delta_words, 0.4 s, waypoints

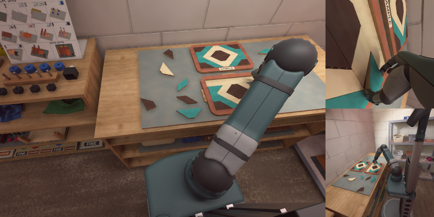R 572 669 604, 58 81 -10, -11 19 98, 34, tips 15 13 124, 15 79 125, 6 45 64. Base. Head -13 57. Camera 712, 0 84 54, 100 0 0

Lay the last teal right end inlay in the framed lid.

R down 3 tipaway 0 close 15t501505500i500495500m500500499 B500500500
